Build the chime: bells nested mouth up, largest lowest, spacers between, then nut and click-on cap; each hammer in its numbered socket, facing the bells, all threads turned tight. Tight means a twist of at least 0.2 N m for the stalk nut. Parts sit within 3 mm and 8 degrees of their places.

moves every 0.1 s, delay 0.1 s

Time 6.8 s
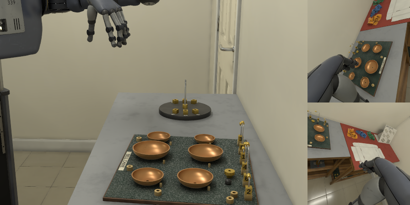C517 R391532495500600500569501428096t515488623i521606624m504606625r487607622l472604602e310530494 L467549554500600500431500572096t515512623i521394624m504394625r487393622l472396602e499519635

B554499489
B545500491
B534500494
B522500495
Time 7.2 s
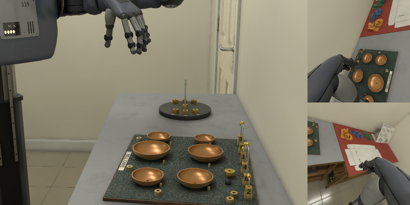C517 R402533476500600501567501426096t515488623i521606624m504606625r487607622l472604602e321530479 L481549533500600501433499575096t515512623i521394624m504394625r487393622l472396602e515519613

B510500497
B502500503
B499500510
B499500518
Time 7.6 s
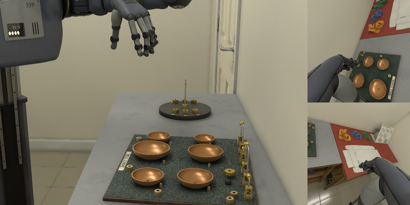C517 R405533472500600501566501425096t515488623i521606624m504606625r487607622l472604602e325530474 L484549528500600500434500575096t515512623i521394624m504394625r487393622l472396602e519519608

B500500527
L503501500 B500500534
R502500500 B500500542
B500500548
